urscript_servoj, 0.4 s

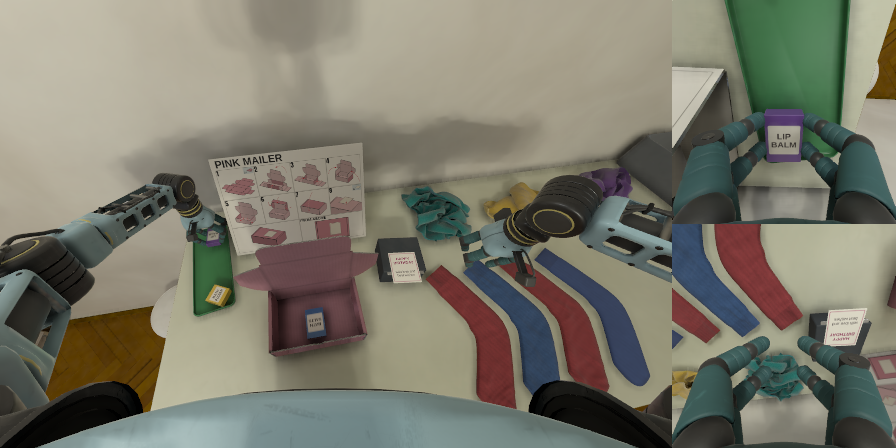R joints 61 88 -73 132 74 -74 -44, 380 -320 986, 17 0 -98, 1 100 0, 28, tips 19 -22 131, 19 22 131, -19 22 131, -19 -22 131. L joints 57 45 -76 55 77 -69 -69, 538 392 819, 0 0 -100, -20 98 0, 35, tips 19 26 130, 19 -26 131, -19 -26 131, -19 26 131. Torso joints 774. Base. Head 0 54. Camera 127 0 1464, 58 0 -82, 0 -100 0
servoj([1.0608, 1.5422, -1.2732, 2.3070, 1.2889, -1.2986, -0.7628]) # right
rq_move(191) # right
set_thumb([0.019, -0.022, 0.131]) # right
set_index([0.019, 0.022, 0.131]) # right
set_middle([-0.019, 0.022, 0.131]) # right
set_ring([-0.019, -0.022, 0.131]) # right
servoj([1.0034, 0.7919, -1.3272, 0.9644, 1.3406, -1.2052, -1.1989]) # left
rq_move(174) # left
set_thumb([0.019, 0.026, 0.130]) # left
set_index([0.019, -0.026, 0.131]) # left
set_middle([-0.019, -0.026, 0.131]) # left
set_ring([-0.019, 0.026, 0.131]) # left
set_torso([0.774])
set_base([0.000, 0.000, 0.0000])
set_head([-0.0016, 0.9499])

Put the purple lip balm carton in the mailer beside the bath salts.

servoj([1.0609, 1.5433, -1.2731, 2.3084, 1.2888, -1.2983, -0.7623]) # right
set_middle([-0.019, 0.023, 0.131]) # right
servoj([1.0324, 1.0759, -1.3680, 1.4780, 1.3408, -1.2779, -1.1061]) # left
rq_move(208) # left
set_thumb([0.019, 0.018, 0.129]) # left
set_index([0.019, -0.012, 0.127]) # left
set_middle([-0.019, -0.012, 0.127]) # left
set_ring([-0.019, 0.012, 0.127]) # left
set_base([0.000, 0.000, 0.0002])
